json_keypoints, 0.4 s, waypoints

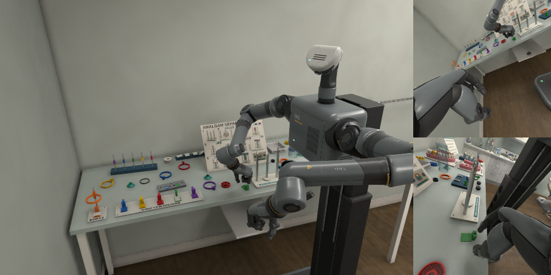R 285 -275 918, -3 -29 -96, -93 35 -8, 16, tips 17 24 124, 26 69 125, 6 44 75, -13 41 66. L 466 300 1107, -1 0 -100, -34 94 1, 16, tips 17 -23 124, 25 -68 124, 6 -43 75, -13 -40 67. Base. Camera 828 967 1754, -25 -88 -40, -95 30 -4
{"right": {"points": [288.4, -240.7, 1032.6, 302.0, -281.3, 919.1, 268.1, -268.8, 916.3], "thumb": [17.0, 23.5, 123.6], "index": [25.5, 68.9, 124.7], "middle": [5.6, 43.8, 74.9], "ring": [-13.1, 40.6, 66.2]}, "left": {"points": [467.4, 299.6, 1226.8, 460.2, 316.8, 1106.9, 472.5, 283.1, 1106.7], "thumb": [17.1, -23.5, 123.6], "index": [25.5, -68.5, 124.5], "middle": [5.6, -43.3, 74.7], "ring": [-13.1, -40.0, 66.7]}, "base": [0.0, 0.0, 0.000]}

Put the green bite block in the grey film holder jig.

{"right": {"points": [255.4, -233.5, 1024.7, 275.3, -273.0, 911.7, 239.2, -267.6, 909.3], "thumb": [17.1, 23.4, 123.6], "index": [25.4, 68.9, 124.7], "middle": [5.6, 43.8, 75.0], "ring": [-13.3, 40.6, 66.3]}, "left": {"points": [467.3, 299.5, 1226.6, 460.1, 316.8, 1106.7, 472.5, 282.9, 1106.5], "thumb": [16.8, -22.8, 123.6], "index": [25.8, -68.0, 124.5], "middle": [5.6, -43.5, 74.0], "ring": [-13.2, -40.0, 66.1]}, "base": [0.1, 0.0, 0.000]}
